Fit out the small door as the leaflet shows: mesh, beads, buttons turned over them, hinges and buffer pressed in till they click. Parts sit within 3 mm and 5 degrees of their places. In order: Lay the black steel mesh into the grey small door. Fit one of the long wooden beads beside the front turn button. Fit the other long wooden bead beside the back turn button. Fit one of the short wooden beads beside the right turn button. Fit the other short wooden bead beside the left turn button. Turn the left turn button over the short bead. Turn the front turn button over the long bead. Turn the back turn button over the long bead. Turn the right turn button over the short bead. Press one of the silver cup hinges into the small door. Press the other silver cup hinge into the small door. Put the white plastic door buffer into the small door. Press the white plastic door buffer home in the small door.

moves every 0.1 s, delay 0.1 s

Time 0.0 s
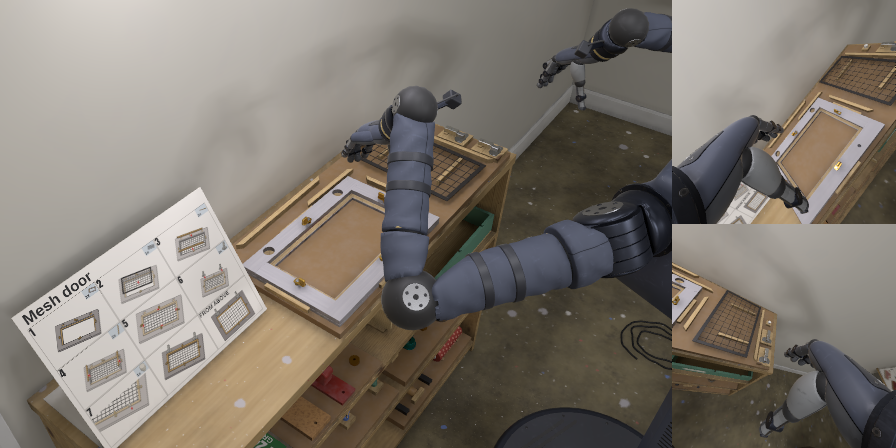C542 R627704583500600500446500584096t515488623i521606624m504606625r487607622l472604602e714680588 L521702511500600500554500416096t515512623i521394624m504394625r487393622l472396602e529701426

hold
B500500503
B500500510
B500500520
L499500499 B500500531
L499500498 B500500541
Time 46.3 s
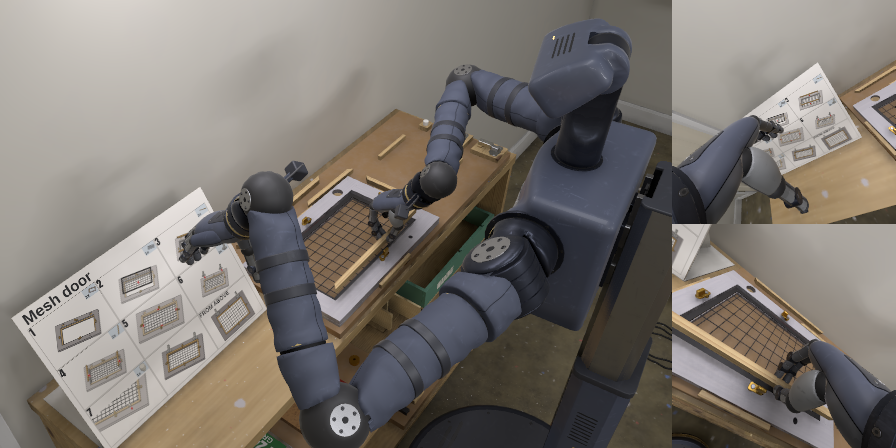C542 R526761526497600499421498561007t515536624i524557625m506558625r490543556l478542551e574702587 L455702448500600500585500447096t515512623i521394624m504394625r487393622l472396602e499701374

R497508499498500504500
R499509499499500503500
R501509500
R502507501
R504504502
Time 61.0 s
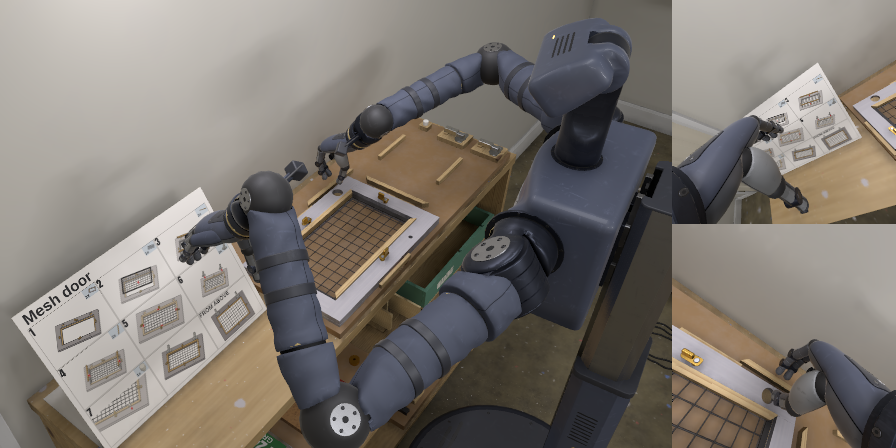C542 R500757582498600501421498561022t515528625i524566626m506566625r490540566l478540560e593692598 L455702448500600500585500447096t515512623i521394624m504394625r487393622l472396602e499701374

R515503544499500499500
R513507538499500499500
R508511524
R504514510
R501509502
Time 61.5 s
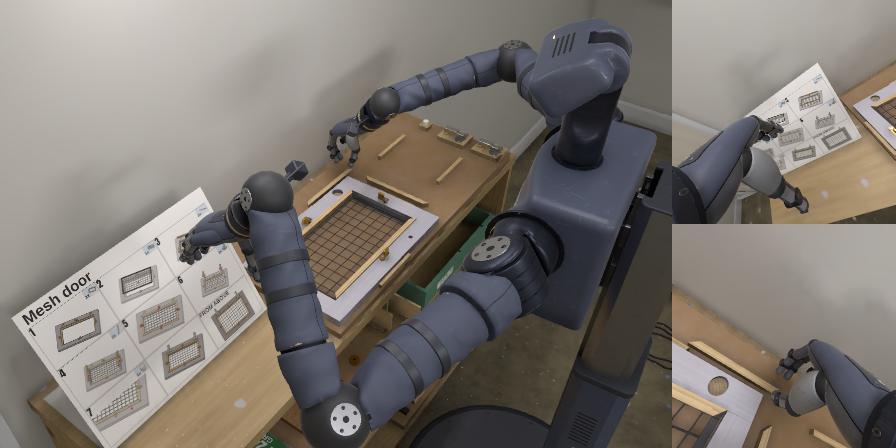C542 R506761598500600500421500561022t515528625i524566626m506566625r490540566l478540560e603694601 L455702448500600500585500447096t515512623i521394624m504394625r487393622l472396602e499701374

R500503500
hold
hold
hold
R500506499500500499500e496500499
R499512499e496501499
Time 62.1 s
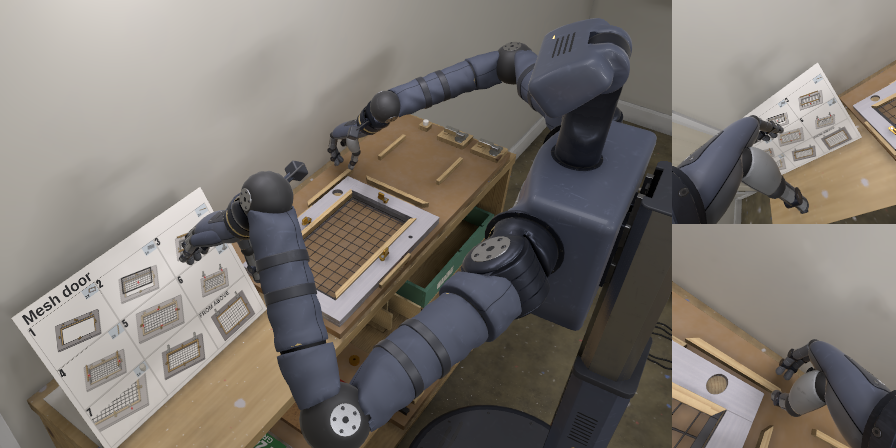C542 R506762598500600500421500561022t515528625i524566626m506566625r490540566l478540560e603695601 L455702448500600500585500447096t515512623i521394624m504394625r487393622l472396602e499701374

R499514500
R500514500
R500512500
R500510500
R500506500
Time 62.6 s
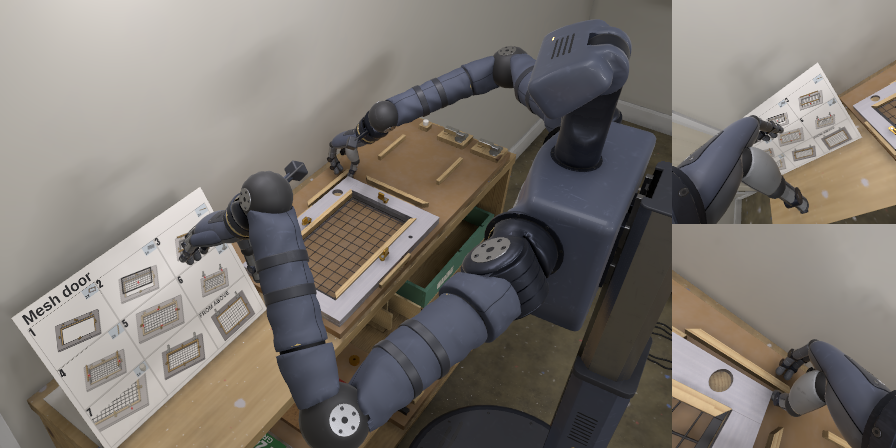C542 R505769598501600500421501561022t515528625i524566626m506566625r490540566l478540560e601697600 L455702448500600500585500447096t515512623i521394624m504394625r487393622l472396602e499701374

hold
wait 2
Rt500505500i500494500m500495500
hold
Rt500505500i500494500m500495500
Rt500505500i500494500m500495500
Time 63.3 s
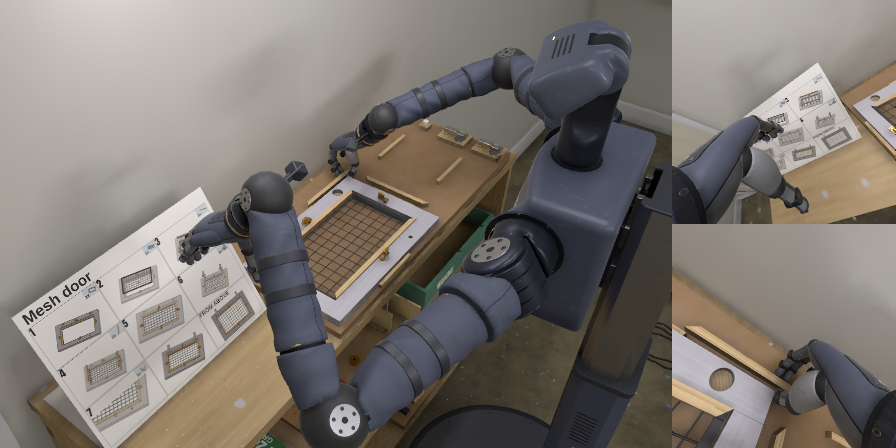C542 R505771598501600500421501561014t515532625i524561626m506561625r490540566l478540560e600698600 L455702448500600500585500447096t515512623i521394624m504394625r487393622l472396602e499701374

Rt500505500i500494500m500495500
Rt500501500i500498500m500495500
Rt501504499i499496499m500498499
Rt501512496i498494497m500496497r500500498l501500498
Rt502518493i498491496m500494496r500500497
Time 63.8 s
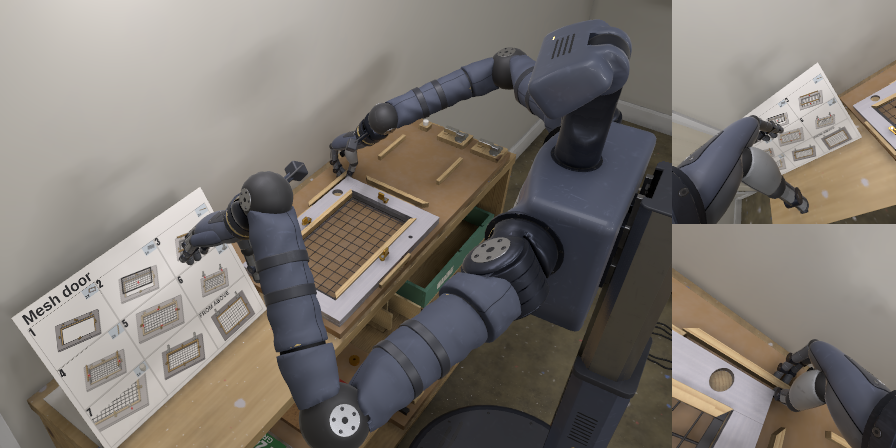C542 R505770598500600500421501561008t515534625i524557626m506558625r490540565l478540559e600698600 L455702448500600500585500447096t515512623i521394624m504394625r487393622l472396602e499701374

Rt502519493i498491496m500493496l501500497
Ri498490497r500500497
Rm499492497r500500497l501500498
Rl500500498
Ri498490496r500500497l500500498
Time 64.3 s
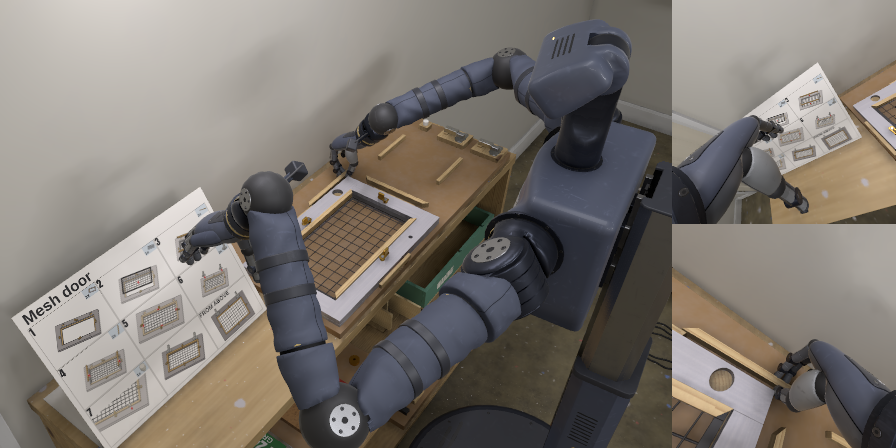C542 R505770598500600500421501561007t515535624i524557626m506558625r490540561l479540556e600698600 L455702448500600500585500447096t515512623i521394624m504394625r487393622l472396602e499701374

hold
R500495500m500492496r500501497l500501498
R500487500
R500476499500499500500
R501467498500497500500r499501498l500501498
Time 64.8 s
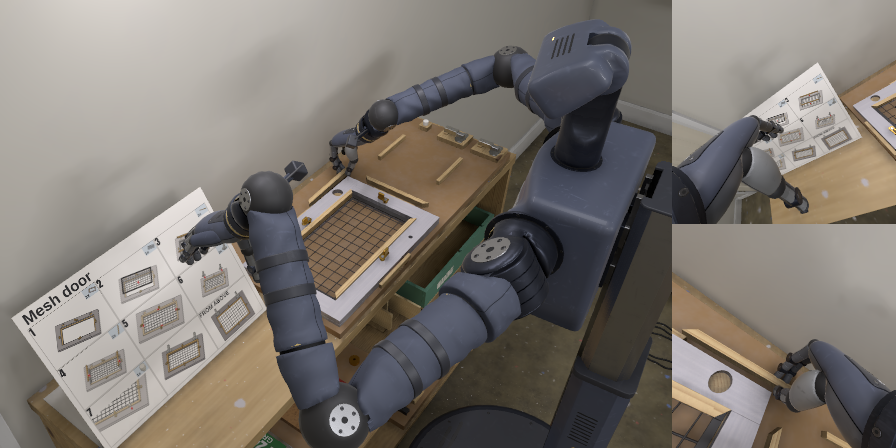C542 R505767598500600500421500561007t515535624i524557626m506557625r491541558l479541553e601697600 L455702448500600500585500447096t515512623i521394624m504394625r487393622l472396602e499701374

R502469496500493500500e508484503
R504481494500488500500e510487503
R504492491500484500500r500502499
R504498491500482500500
R504499490500481500500
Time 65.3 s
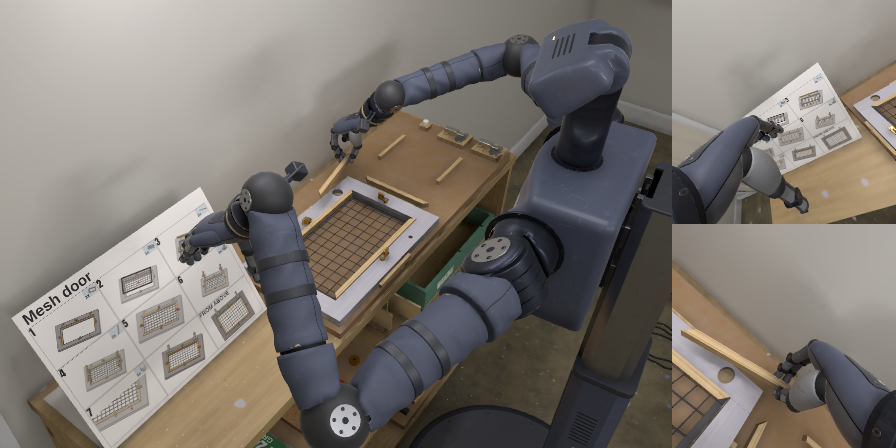C542 R507756594500600500409500541007t515535624i524557626m506557625r490543556l478542551e606690602 L455702448500600500585500447096t515512623i521394624m504394625r487393622l472396602e499701374

R504500490500482500500
R504500490499482500500
R504500491499482500500
R504500491500482500500
R505500491500482500500
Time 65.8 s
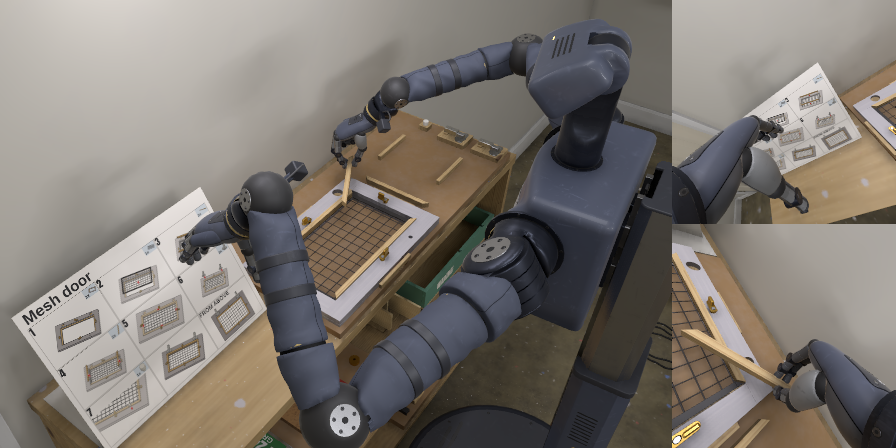C542 R509756590500600500401500511007t515535624i524557626m506557625r490543556l478542551e609690603 L455702448500600500585500447096t515512623i521394624m504394625r487393622l472396602e499701374

R504500490499482500500
R504500490499482500500e500500500
R504500490500481500500e500499500
R504500490500481500500
R505500490500482500500
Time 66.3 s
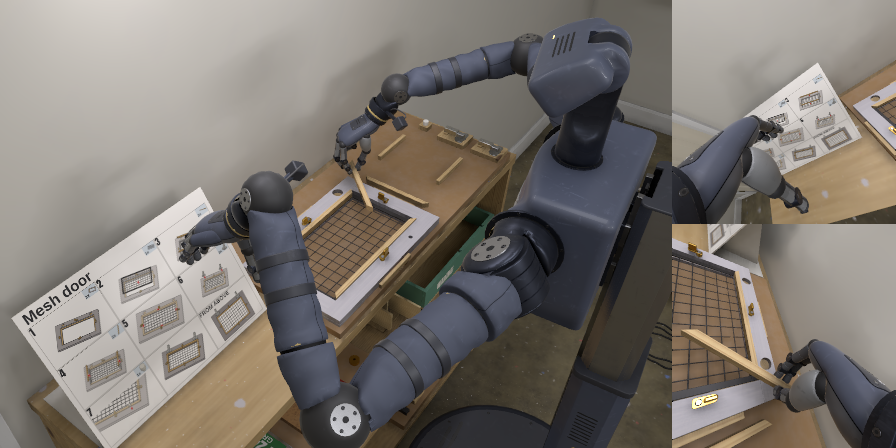C542 R511756584500600500404500473007t515535624i524557626m506557625r490543556l478542551e611691603 L455702448500600500585500447096t515512623i521394624m504394625r487393622l472396602e499701374

R504500490500482500500
R504500491500482500500
R504500490500482500500
R504500490500482500500
R504500491499482500500
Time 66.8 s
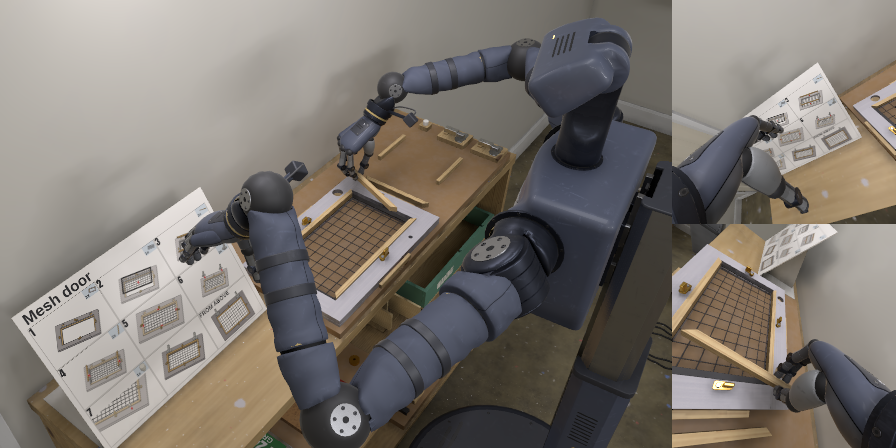C542 R513756578500600500418500443007t515535624i524557626m506557625r490543556l478542551e609694602 L455702448500600500585500447096t515512623i521394624m504394625r487393622l472396602e499701374

R504500491499482500500
R505501490500481499500e491502498
R504503491500484500500e490502498
R502508494500489500500e492504498
R501509497500494500500
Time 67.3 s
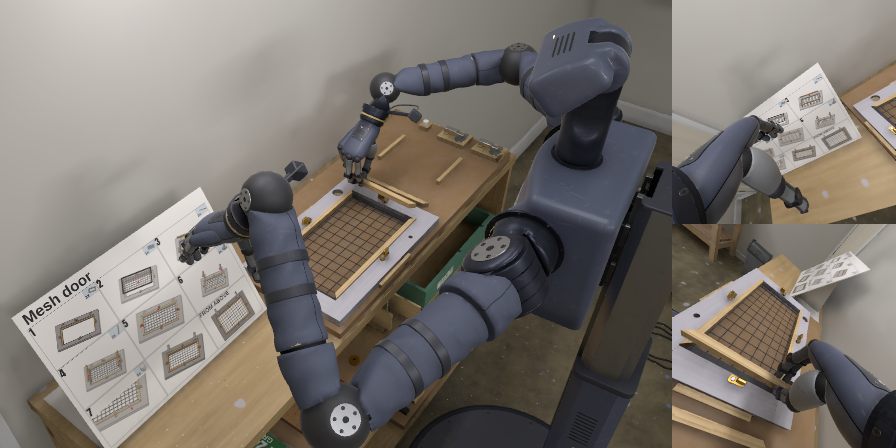C542 R515757574500600500437500422007t515535624i524557626m506557625r490543556l478542551e605696601 L455702448500600500585500447096t515512623i521394624m504394625r487393622l472396602e499701374

R501505499
hold
hold
hold
hold
R499502501501501502500
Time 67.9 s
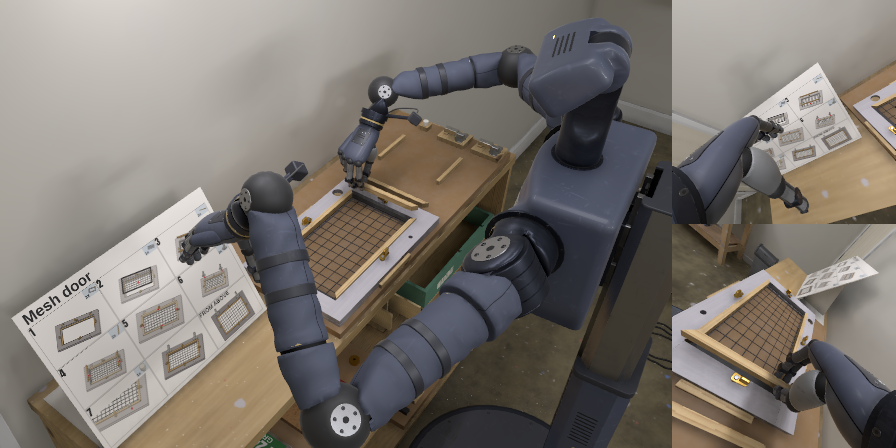C542 R515759573500600500440500420007t515535624i524557626m506557625r490543556l478542551e604697601 L455702448500600500585500447096t515512623i521394624m504394625r487393622l472396602e499701374

R498504501501502503500
R497505501501502504500
R497505500502502504500
R499507500
R501509499500500501500
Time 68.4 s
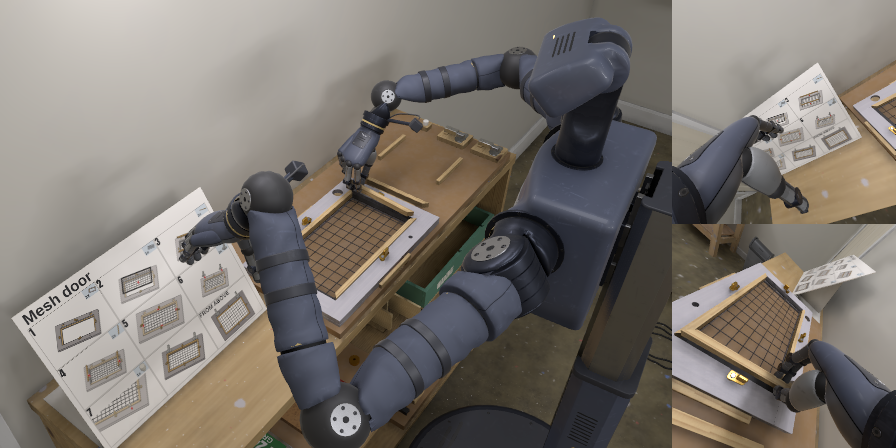C542 R514761574494600502437498422007t515535624i524557626m506557625r490543556l478542551e606698601 L455702448500600500585500447096t515512623i521394624m504394625r487393622l472396602e499701374

R503507499
R504504499
R505501499
R506501499
R504502499499500499500
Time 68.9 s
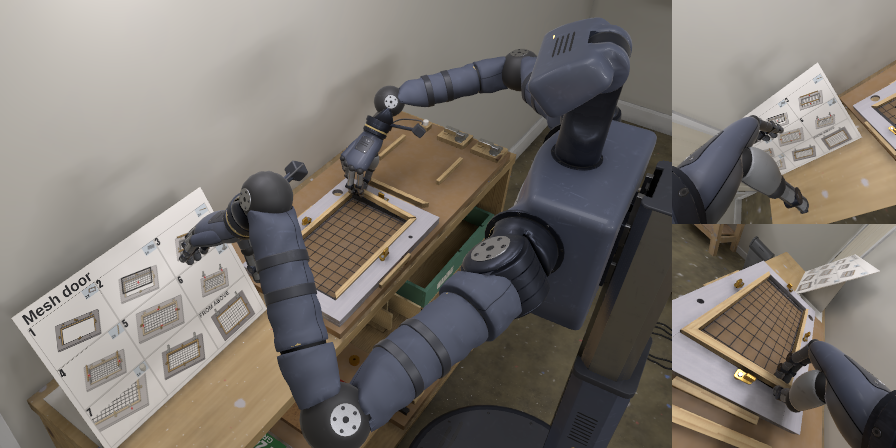C542 R516764573494600502437498422007t515535624i524557626m506557625r490543556l478542551e608699601 L455702448500600500585500447096t515512623i521394624m504394625r487393622l472396602e499701374

R501504500498500497500
R500505500497500496500
R500505501497500496500
R500503501498500497500
hold
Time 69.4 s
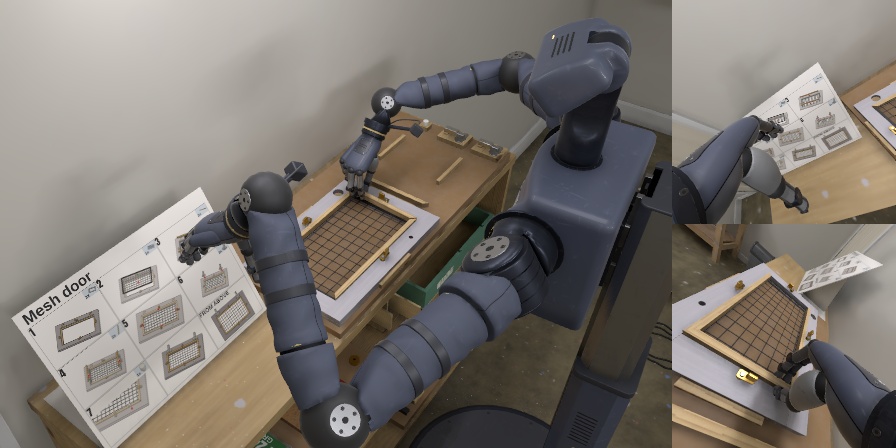C542 R516766573499600498437498422007t515535624i524557626m506557625r490543556l478542551e606701601 L455702448500600500585500447096t515512623i521394624m504394625r487393622l472396602e499701374

R501500500
hold
Rt502513496i499493498m499494497
R501500501t501504499i500498499m500498499
Rt500499500i500501500m500501500
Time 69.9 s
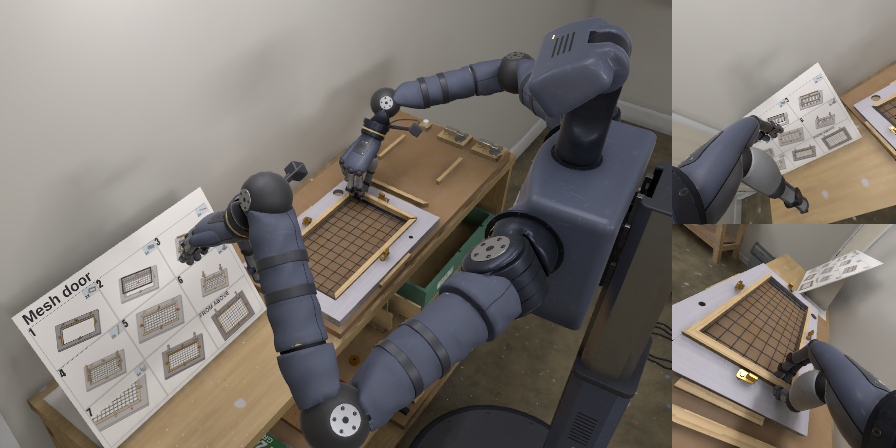C542 R516766573500600498437498422007t515535624i524557626m506558625r490543556l478542551e605701601 L455702448500600500585500447096t515512623i521394624m504394625r487393622l472396602e499701374

Rt500498500i499502500m500502500
Rt500497500i499503500m500503500
Rt500496500i500504500m500504500
Rt500493500i500507499m500505500r500498504l500499501
Rt500492500i500505499l501498505
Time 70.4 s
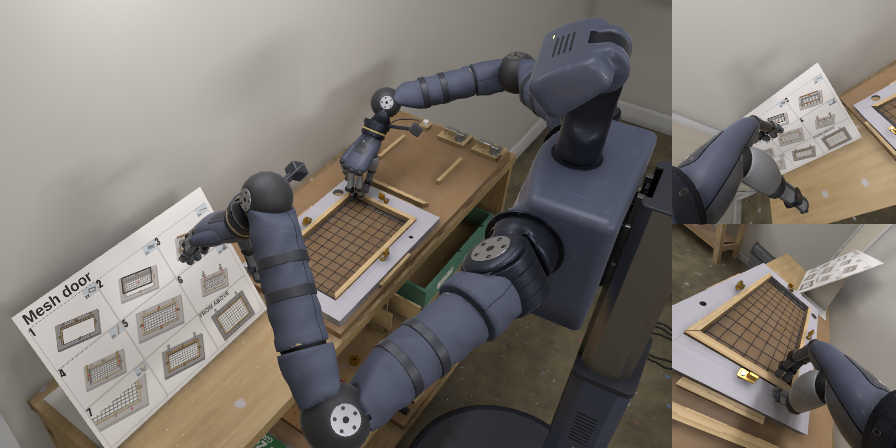C542 R516766574500600498437498422017t515531624i524563626m506563625r490543556l478541551e605701601 L455702448500600500585500447096t515512623i521394624m504394625r487393622l472396602e499701374

Rt501493500r500498507l500499504
Rt501495500r500500504l500499503
Rr500500502l500500502
R501500501i500499500r500500502
R502500502t500500501l500500502
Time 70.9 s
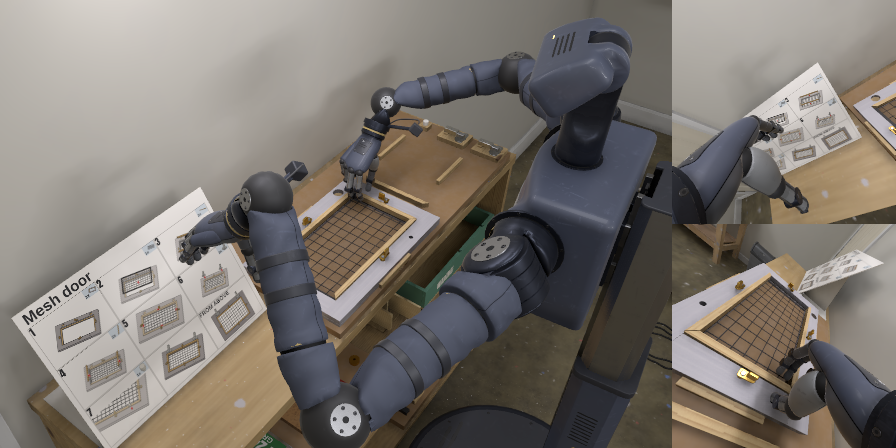C542 R516766574500600498437498422026t515524624i524566625m506565625r490541563l478540556e606701601 L455702448500600500585500447096t515512623i521394624m504394625r487393622l472396602e499701374

R502500503t500501501r500500502
R502500503r500500502l500500502
Rt499501500
R500501500l501500501
Rt499501500r500499501l501500501
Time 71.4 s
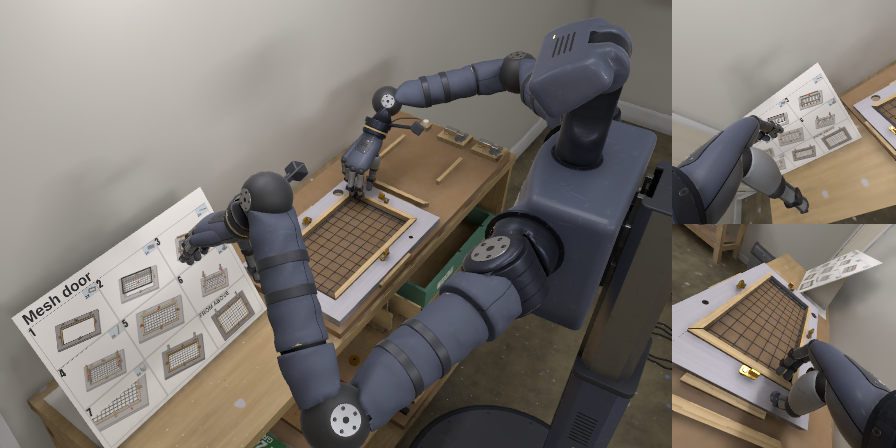C542 R517766575500600498437498422024t516526625i524565625m506566625r490541565l478540559e606701601 L455702448500600500585500447096t515512623i521394624m504394625r487393622l472396602e499701374

hold
hold
R499492499
R499482499501501501500
R500478501501505501500t500502500e506487503
R502481502500510500500t500501500e510487503
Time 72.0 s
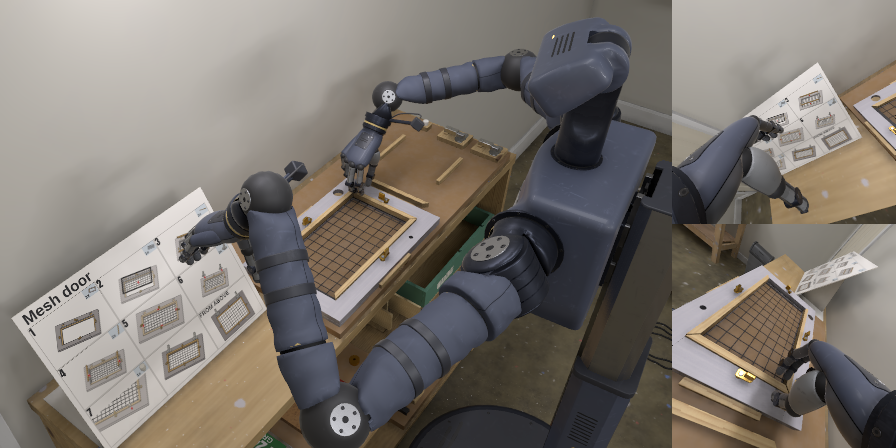C542 R517761574499600499436498423023t515527625i524565625m506566625r490540566l479540559e607699601 L455702448500600500585500447096t515512623i521394624m504394625r487393622l472396602e499701374

R502487503500515500500e513489503 Le499501501
R502494503500518500500e514491503
R502499503500519500500
R501499503500519500500
R502500503500519500500
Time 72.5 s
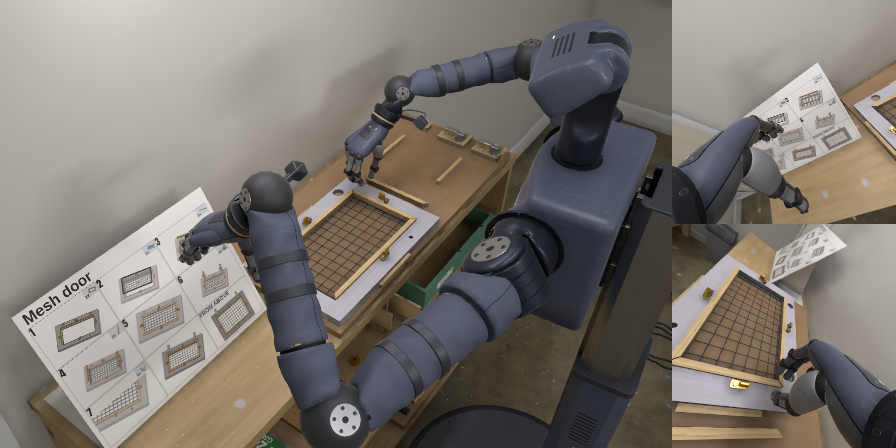C542 R518757576499600499414499449022t515528625i524565625m506566625r490540566l479540559e614693603 L455702448500600500585500447096t515512623i521394624m504394625r487393622l472396602e499701374

R502500503500519500500
R502500503500519500500
R502500503500519500500
R502500504500519500500
R502500504500519500500
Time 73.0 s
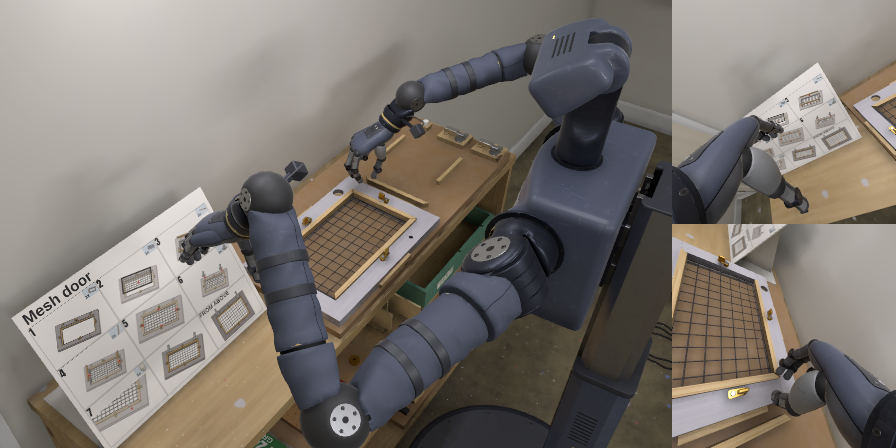C542 R519757578499600500402499478022t515528625i524565625m506566625r490540566l479540559e618691603 L455702448500600500585500447096t515512623i521394624m504394625r487393622l472396602e499701374

R502500503500519500500
R502500503500519500500e500498500
R502500503500519500500
R501500503500519500500
R501500503500519499500
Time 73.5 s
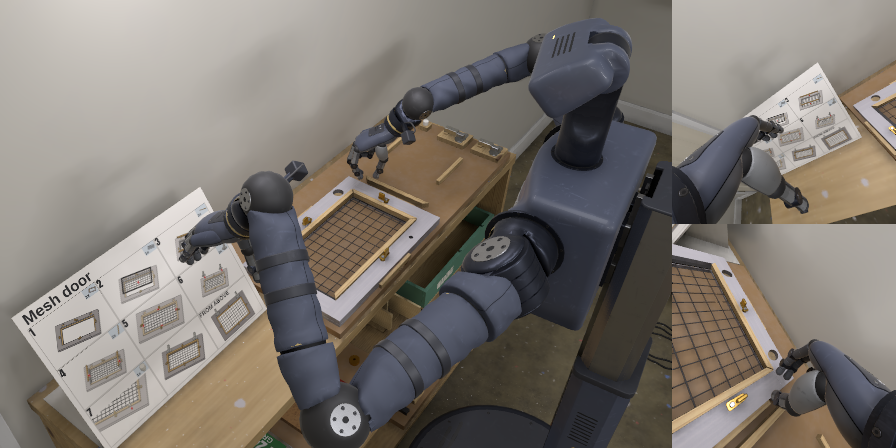C542 R520757580499600500401499514022t515528625i524565625m506566625r490540566l479540559e619691603 L455702448500600500585500447096t515512623i521394624m504394625r487393622l472396602e499701374

R502500503500519499500
R502500503500519500500
R502499503500519500500
R502500503500519500500
R502501503501519500500
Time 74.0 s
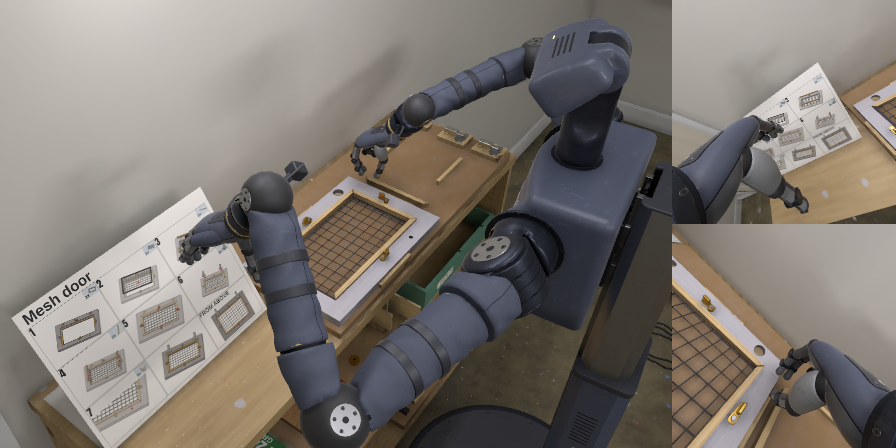C542 R521757582499600500412499547022t515528625i524565625m506566625r490540566l479540559e616693603 L455702448500600500585500447096t515512623i521394624m504394625r487393622l472396602e499701374

R501500503501519499500e487501499
R501499503500517499500
R501500502500511500500
hold
hold
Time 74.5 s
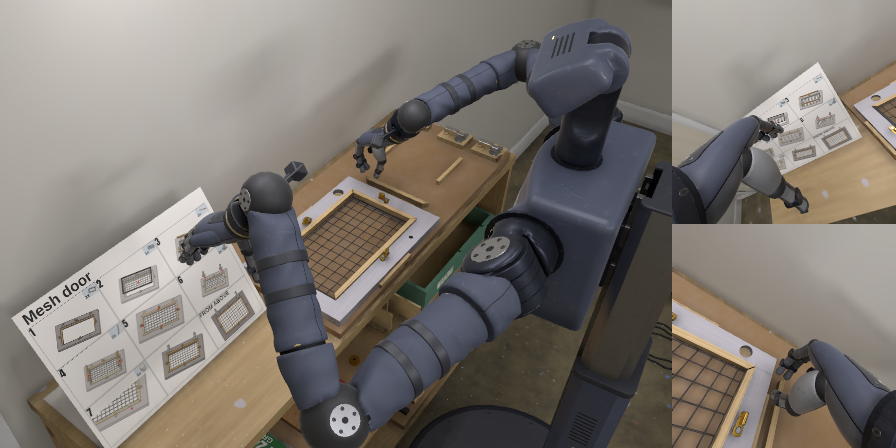C542 R521757583499600501428499570022t515528625i524565625m506566625r490540566l479540559e611694602 L455702448500600500585500447096t515512623i521394624m504394625r487393622l472396602e499701374

hold
R501500501500507500500
R501500502500515500500
R501500503500519499500e485499498
R501500504500519499500
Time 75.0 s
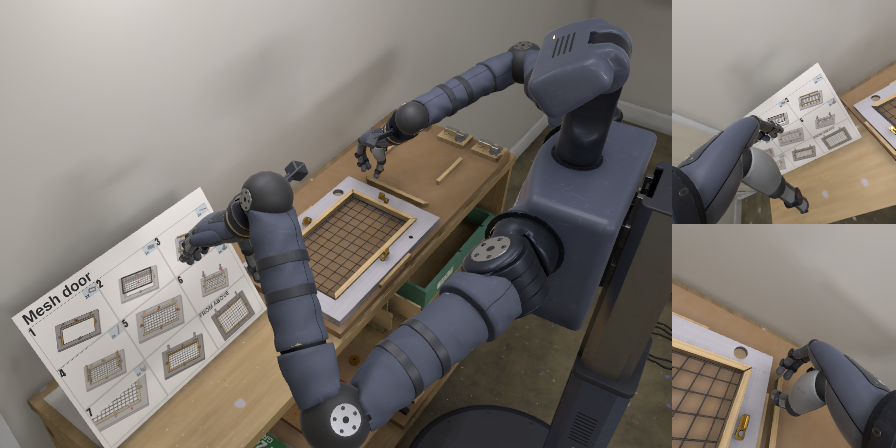C542 R522757584499600501439499579022t515528625i524565625m506566625r490540566l479540559e609695602 L455702448500600500585500447096t515512623i521394624m504394625r487393622l472396602e499701374

R502499503500519500500
R502500503500519500500
R502500504500519500500
R502500503500519500500
R502500503500519499500
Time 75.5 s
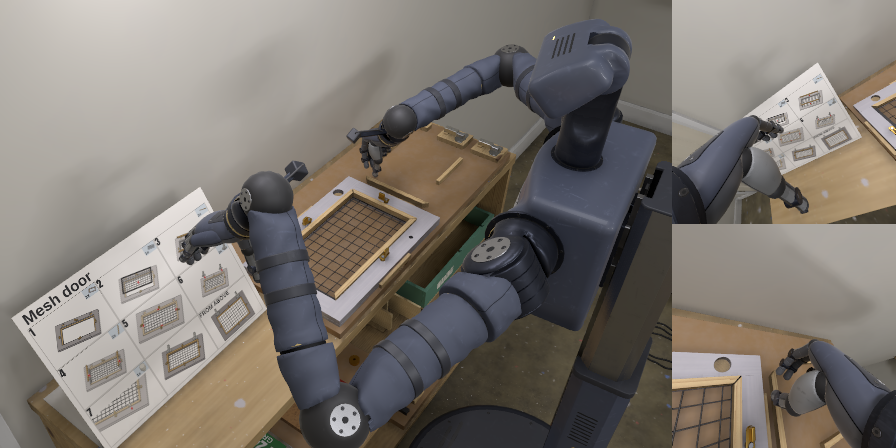C542 R523757586500600500471499596022t515528625i524565625m506566625r490540566l479540559e601696600 L455702448500600500585500447096t515512623i521394624m504394625r487393622l472396602e499701374

R501500503500519499500
R501500503500519500500e485499495
R502500504500518500500
R502499504500518500500
R502500503500519500500e487499495
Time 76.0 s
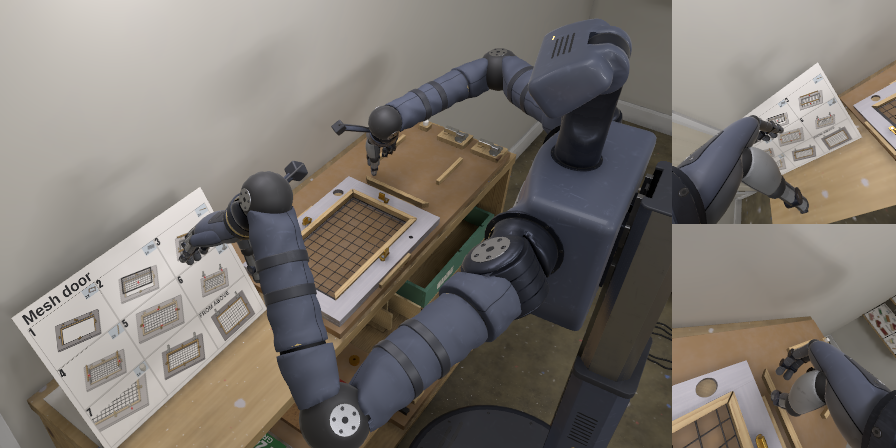C542 R524757588500600500509500600022t515528625i524565625m506566625r490540566l479540559e593698598 L455702448500600500585500447096t515512623i521394624m504394625r487393622l472396602e499701374

R502501503500519500500e486492495
R502500503500519500500e485485495
R502500503500519499500e486484495
R502500504500518499500e485484494
R502502504500518500500e488484495
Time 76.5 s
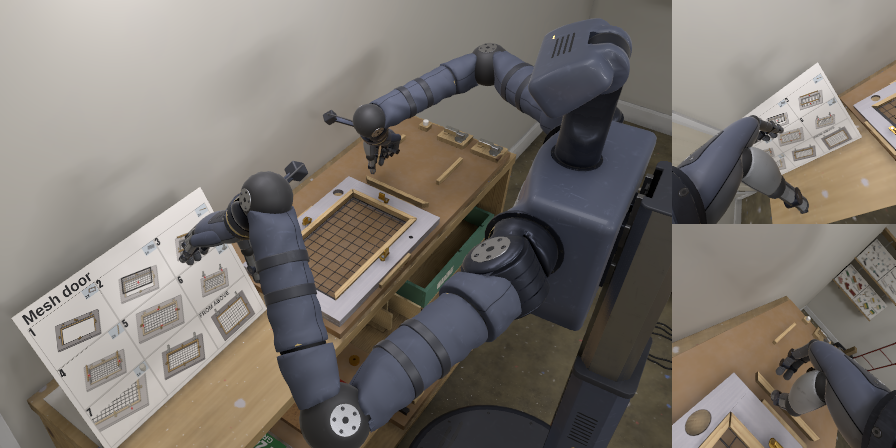C542 R525757589501600500543500590022t515528625i524565625m506566625r490540566l479540559e586691595 L455702448500600500585500447096t515512623i521394624m504394625r487393622l472396602e499701374

R501505503500518500500e488488495
R501510502500513500500e490496495
R501514501500507500500
R501510501
hold
